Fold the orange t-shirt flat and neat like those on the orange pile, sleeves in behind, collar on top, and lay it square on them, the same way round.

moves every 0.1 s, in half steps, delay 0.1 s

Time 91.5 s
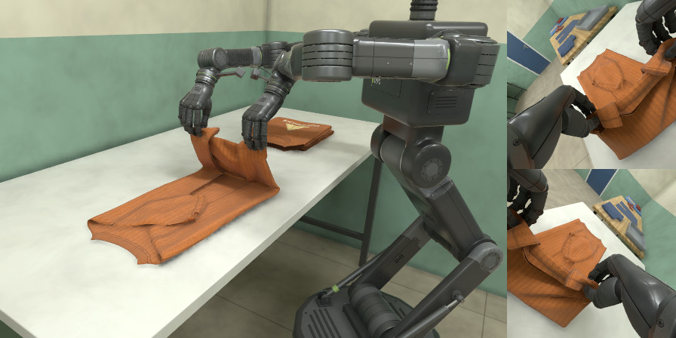C522 R463580522500600499460499408003t517540622i521558625m504558624r487555622l473557609e523532607 L503580495500600500569500573002t517460623i521442626m505443625r487448622l473446609e538517441

B548547500
B546545500
B544543500
B539538500
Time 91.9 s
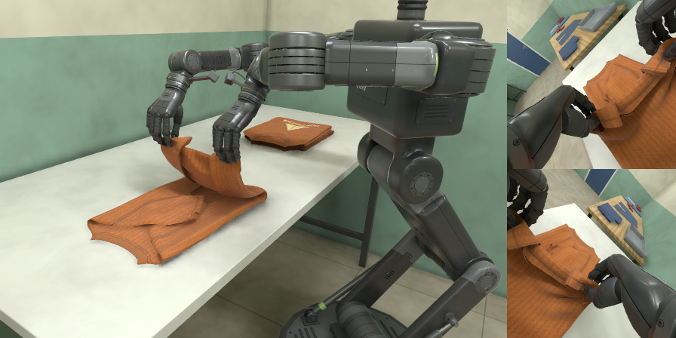C522 R444580495500600500460500408003t517540622i521558625m504558624r487555622l473557609e503532577 L484580468500600500569500573002t517460623i521442626m505443625r487448622l473446609e517517411

B535534500
B530529500
B523523500
B516516500
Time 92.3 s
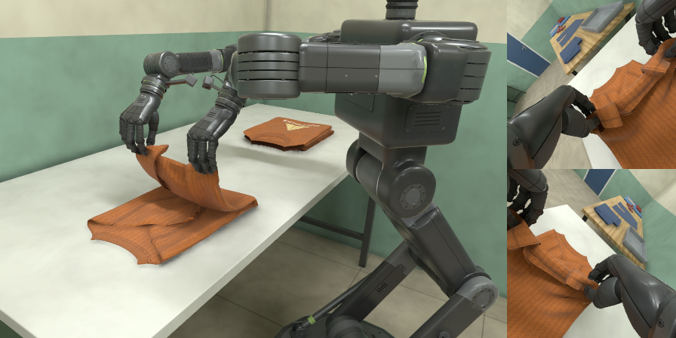C522 R435580481500600500460500408003t517540622i521558625m504558624r487555622l473557609e494532565 L475580454500600500569500573002t517460623i521442626m505443625r487448622l473446609e509517399

B509509500
hold
hold
hold
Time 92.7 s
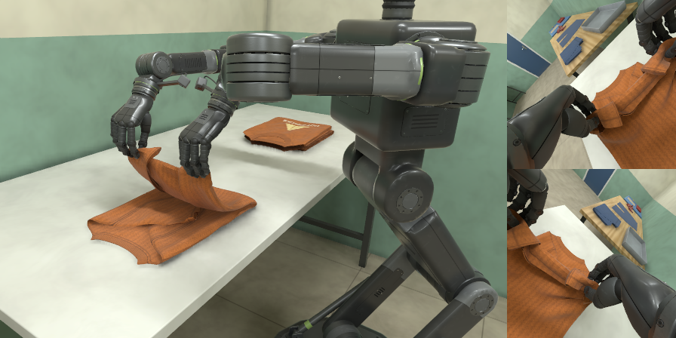C522 R432580477500600500460500408003t517540622i521558625m504558624r487555622l473557609e491532560 L473580450500600500569500573002t517460623i521442626m505443625r487448622l473446609e505517394

hold
hold
hold
hold
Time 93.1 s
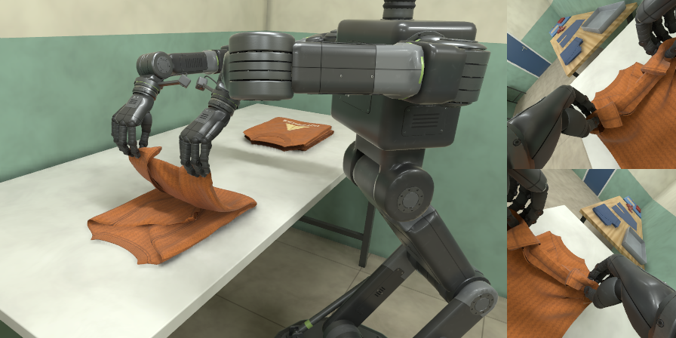C522 R432580478500600499460499408003t517540622i521558625m504558624r487555622l473557609e490532560 L472580451500600500569500573002t517460623i521442626m505443625r487448622l473446609e505517394

hold
hold
hold
hold
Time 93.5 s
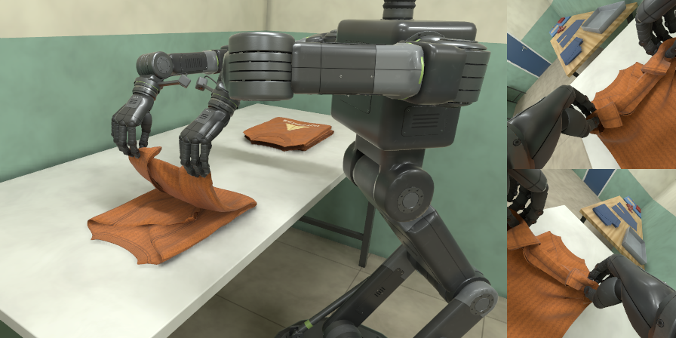C522 R432580478500600499460499408003t517540622i521558625m504558624r487555622l473557609e490532560 L472580451500600500569500573002t517460623i521442626m505443625r487448622l473446609e505517394

hold
L502498496
hold
hold
R497512492503500499500 L497512492503500499500
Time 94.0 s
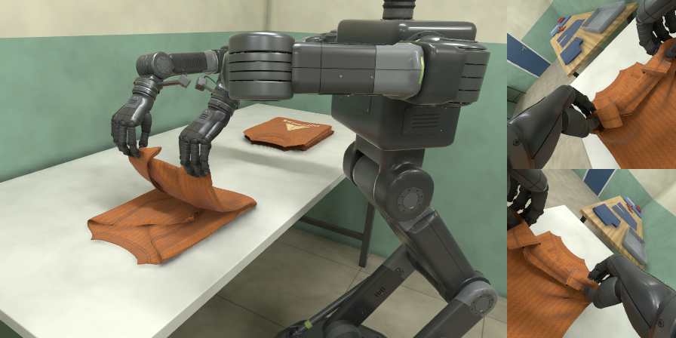C522 R432580478500600500460499408003t517540622i521558625m504558624r487555622l473557609e490532560 L472580451500600500569500573002t517460623i521442626m505443625r487448622l473446609e505517394

R490526484505500498500 L492526485504500497500
R487532480506500496500 L489532481504500496500
R487530480508500497500 L487532480504500496500
R488530483507500499500r500499500 L489532481506500496500
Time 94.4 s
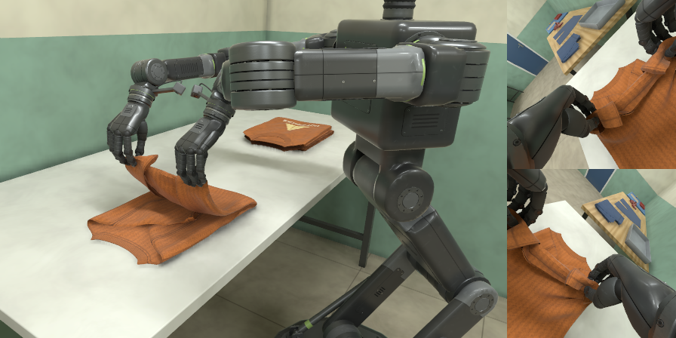C522 R430586475502600503460503408003t517540622i521558625m504558624r487555622l473557609e489533555 L470586448502600502569497573002t517460623i521442626m505443625r487448622l473446609e506520391

R490530484505500498500 L490530484506500496500
R492530485505500498500 L492530485504500496500
R494532486505500498500 L494532486504500496500
R494532486505500498500 L495534487504500496500
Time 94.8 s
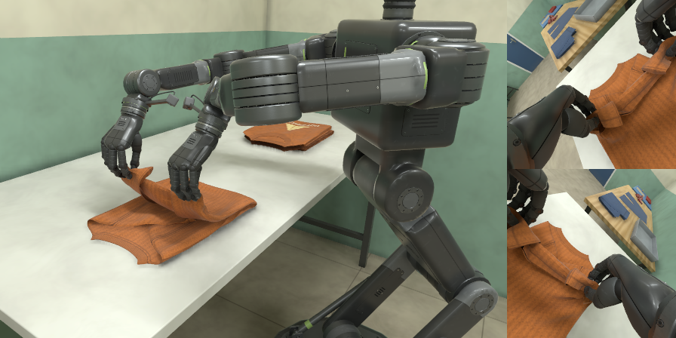C522 R428593472503600508460508409003t517540622i521558625m504558624r487555622l473557609e487536548 L468593445506600506569492572002t517460623i521442626m505443625r487448622l473446609e507524388

R493532487505500498500 L494532486504500497500e504514491
R493530487507500499500 L494532486504500497500e504512491
R495530488507500499500 L495532488506500496500e504514491
R498528490 L497528492
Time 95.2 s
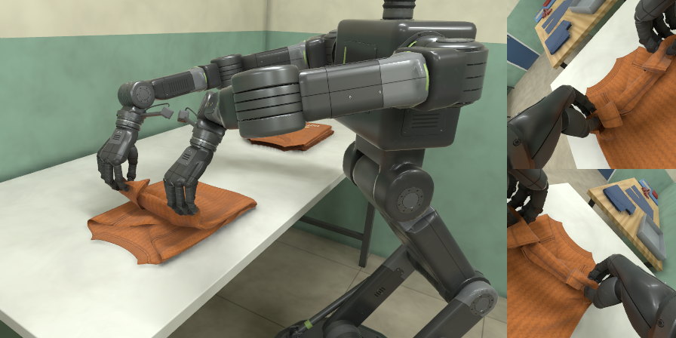C522 R426600470505599512460513409003t517540622i521558625m504558624r487555622l473557609e485538542 L467600442509599509568487572002t517460623i521442626m505443625r487448622l473446609e508528386

R499526493503500499500 L498522495504500497500
R501524494503500499500 L498522495
R500522496503500499500 L498524495503500499500
R498522495503500499500 L498524495503500499500
